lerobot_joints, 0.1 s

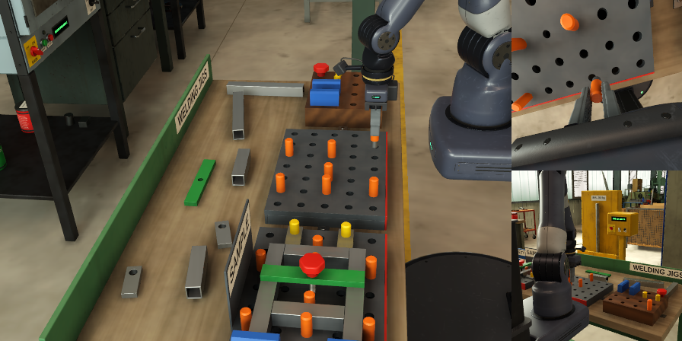R joints -26 19 123 -1 39 27, 307 118 111, 0 -1 -100, -1 -100 1, 18. Torso joints 526. Base. Camera 315 1428 842, 17 -82 -54, -98 -17 -6
{"j1.pos": -25.8, "j2.pos": 18.6, "j3.pos": 122.6, "j4.pos": -0.9, "j5.pos": 39.3, "j6.pos": 26.9, "grip.pos": 16, "t1.pos": 525.7, "forward.pos": 0.0, "left.pos": 0.0, "turn_left.pos": 0.0}

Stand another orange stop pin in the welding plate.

{"j1.pos": -27.3, "j2.pos": 21.6, "j3.pos": 122.5, "j4.pos": -0.3, "j5.pos": 36.1, "j6.pos": 28.0, "grip.pos": 8, "t1.pos": 525.8, "forward.pos": 0.0, "left.pos": 0.0, "turn_left.pos": 0.0}
